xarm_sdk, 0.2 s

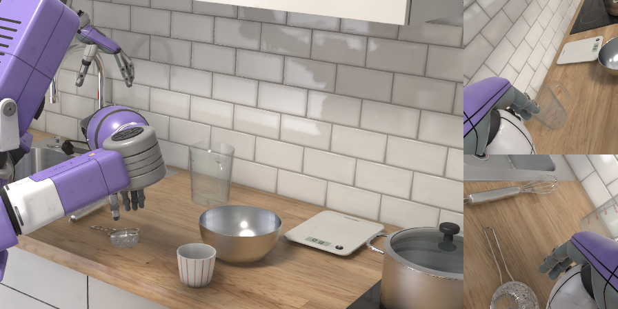R 352 254 89, 13 -21 -97, 35 92 -16, 84, tips 15 -2 125, 21 96 126, 4 97 125, -12 96 122. L 318 483 330, 0 0 -100, -100 0 0, 96, tips 15 12 123, 21 -106 124, 4 -106 125, -13 -107 122. Camera 282 -1371 730, 18 94 -30, 98 -18 4
right.set_servo_cartesian([352.3, 253.6, 89.1, -170.9, 10.9, 161.2])
right.set_gripper_position(741)
right.move_thumb(15.1, -2.3, 124.5)
right.move_index(20.9, 96.1, 125.6)
right.move_middle(4.0, 96.6, 125.3)
right.move_ring(-12.4, 96.4, 121.6)
left.set_servo_cartesian([317.9, 482.7, 330.2, -180.0, 0.0, -89.9])
left.set_gripper_position(850)
left.move_thumb(15.0, 12.0, 123.1)
left.move_index(21.1, -105.7, 124.2)
left.move_middle(4.0, -106.2, 125.3)
left.move_ring(-12.6, -106.9, 121.5)

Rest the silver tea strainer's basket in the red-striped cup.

right.set_servo_cartesian([352.3, 253.6, 63.1, -171.0, 10.8, 161.2])
right.set_gripper_position(707)
right.move_thumb(15.1, -1.3, 124.5)
right.move_index(20.9, 97.1, 125.6)
right.move_middle(4.0, 94.7, 125.2)
right.move_ring(-12.5, 95.7, 121.7)
left.set_servo_cartesian([318.0, 482.7, 330.2, -180.0, 0.0, -89.9])
